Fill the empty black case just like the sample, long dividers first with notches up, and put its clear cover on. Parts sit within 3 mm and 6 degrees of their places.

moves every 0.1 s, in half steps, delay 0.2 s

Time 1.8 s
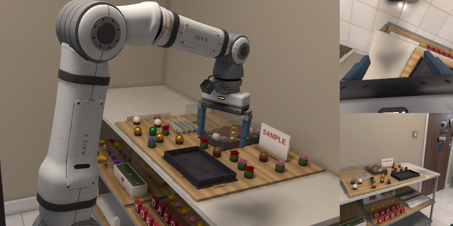C518 R533588472500600500419500558110e463516414

hold
B500500503
B501500509
B502500520
B503500533
R498500501 B504500545
R498500501 B505501558
R499500502 B506501569
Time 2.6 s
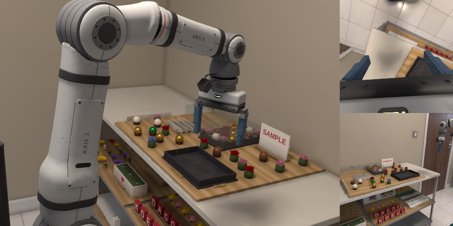C518 R531588476500600500416500555110e462516415

B507502579
B508503589
R499500502 B509503597
B509504605
R498500501 B509505609
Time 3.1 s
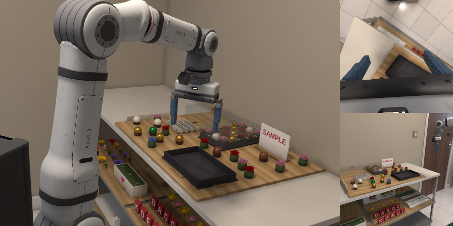C518 R515588494500600499407500538110e460516420

R498502501500498500500 B509506612
R501500498 B508507613
B511511608
B510511599
B507509595
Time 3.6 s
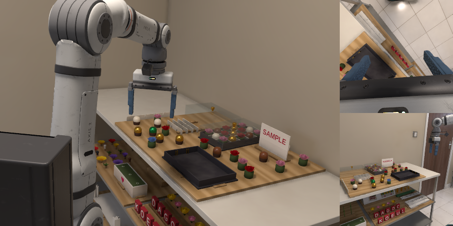C518 R482587515500600500400500505110e455516427

B509513586
B508514576
B505512570
B507517558
B505516549
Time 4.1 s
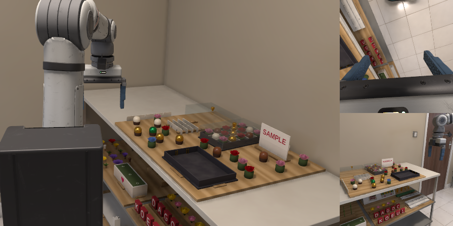C518 R447588526500600499403500474110e447516434

R506500500 B501515545
R507496496 B502518535
B500518529
R506500498500502500500 B498518523
B498519513
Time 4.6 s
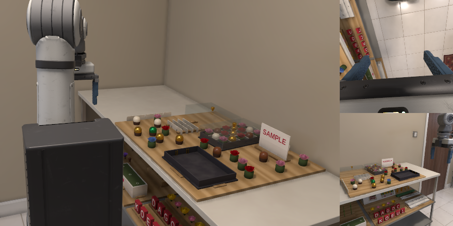C518 R426588528501600499409500459110e441516437

R498500501 B500519508
B505519504
B512519500
B519519491
B526518484
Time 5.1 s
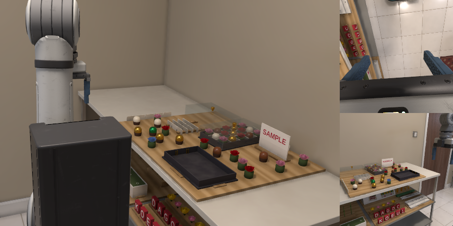C518 R421587528500600500410500456110e439516438

R502500501 B531517482
B536517482
B541516482
B546515481
B549514481
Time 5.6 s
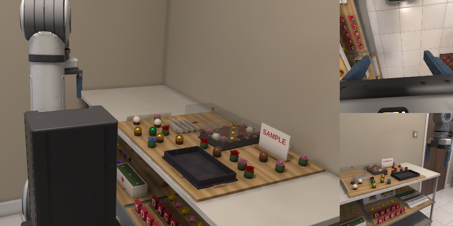C518 R412587543500600500411500455110e432516452

B551514481
R500500500 B553513480
B554512480
B554511480
B553510480
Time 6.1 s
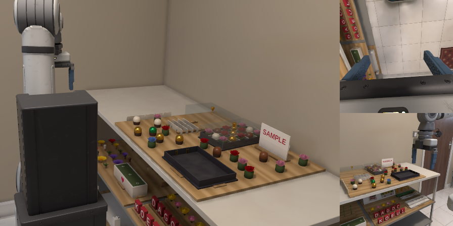C518 R400587565500600500411500455110e419516476

B551510479
B548509479
B545508479
B541508479
B536507479
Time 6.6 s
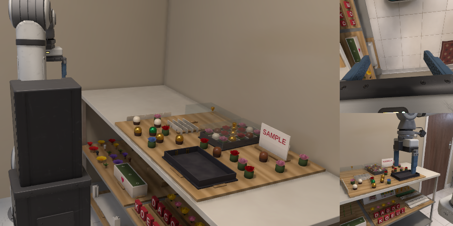C518 R386588593500600499411500455110e407516501

B531507478
B525506478
B519506478
B513506478
hold
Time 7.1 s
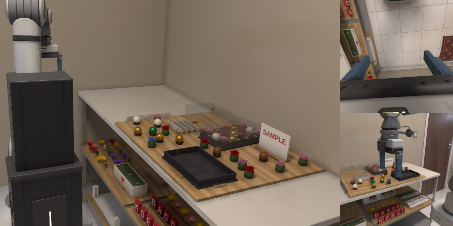C518 R378588608501600499411500455110e398516517

B501505481
B501504482
B503504477
B505504469
B506504459
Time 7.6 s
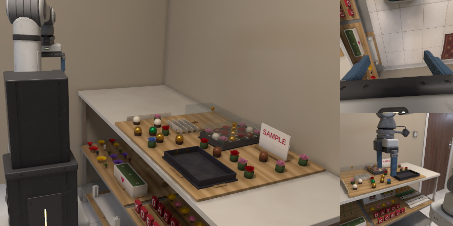C518 R381588611500600499409500458110e397516521

R502500501 B508504449
B509503439
B511503428
B512502420
B513501412
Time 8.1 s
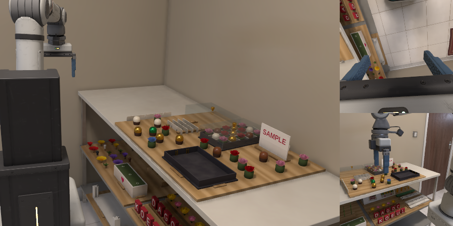C518 R392588617500600499405500467110e398516525

R502500499 B514500403
B516499396
B518497388
R503502503 B518497383
B517498380
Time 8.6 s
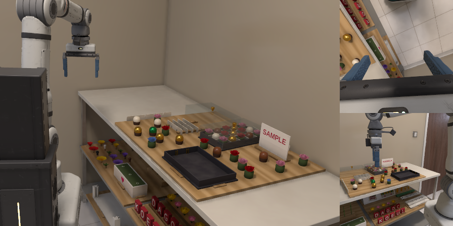C518 R415587623500600500401500488110e401516532

B519493382
B521491386
R503504503 B517496390
R489490490 B519490394
B521487404
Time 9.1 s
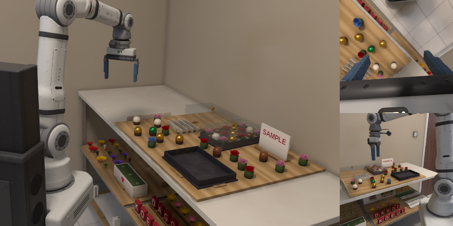C518 R454588622500600499403500523110e410516541

B518493411
B520488415
B520486422
R503504503 B515491424
R483490498 B516486427
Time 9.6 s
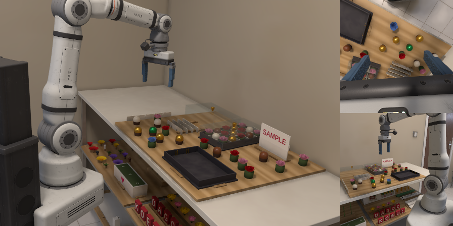C518 R494588609499600499416500554110e422516547

B515484433
B512486433
B512482439
B511480443
B507482444
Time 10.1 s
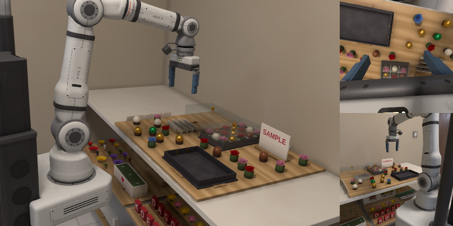C518 R515587591500600500434500575110e433516551

B508478452
B506478460
B504478463
B503477471
B502476478
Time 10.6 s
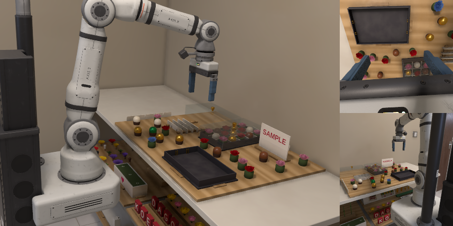C518 R529588576499600500449500586110e441516551

R499500502 B500476482
B499475488
hold
hold
hold
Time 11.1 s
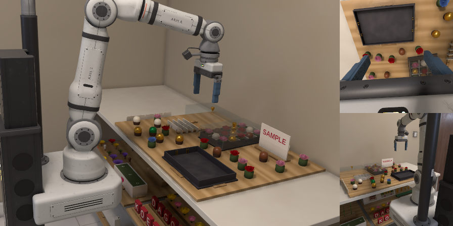C518 R533588571499600500454500589110e443516551

hold
hold
hold
hold
hold
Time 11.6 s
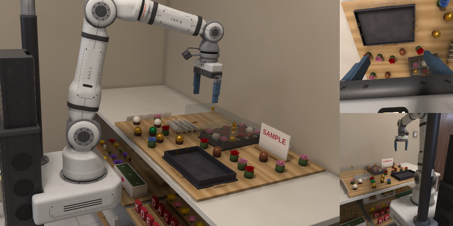C518 R532588571499600500454500589110e443516551

R491506515500500500460 B500500500
R479512532500500500460
R466522554500500500460
R456528571500500500460
R451534583500500500460
R448536588502500499460
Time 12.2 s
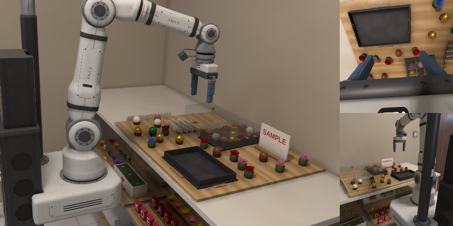C518 R528590577499600499454500589090e441516551

R448536588502500499460
R446536588502500501460
R446536588502500501462
R447536590
R447536590
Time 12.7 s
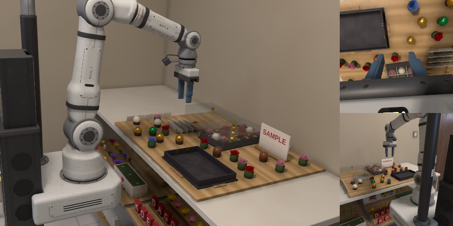C518 R515600601500600499454501589045e439516554

R447538590
R446538588
R447536590
R447536590
R447536590
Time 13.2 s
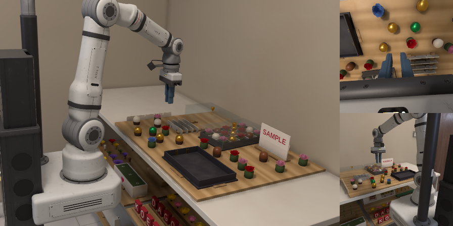C518 R502609622500600499454501589016e442517561

R446536588
R447536590
R447538590
R449538590
R449536590
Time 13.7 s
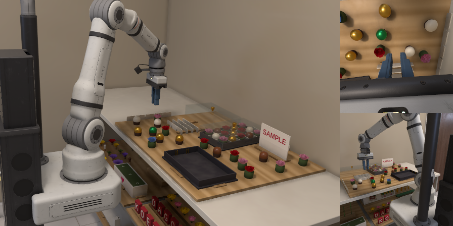C518 R486620649500600499454501589016e445520576

R447536590
R448538586
R454542578
R467542556
R482540534
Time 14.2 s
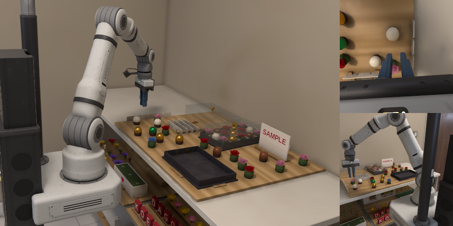C518 R472630673500600499454501589016e446528595

R493522514
hold
R500500500
hold
R500504500
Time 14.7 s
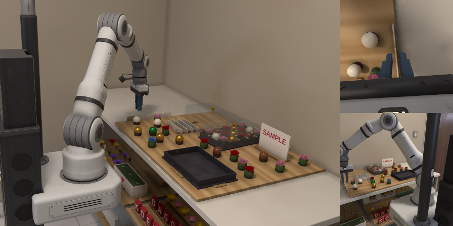C518 R467638681500600500454500589016e445533603

R501516498
R503530497
R504534499
R502532499
R502528499
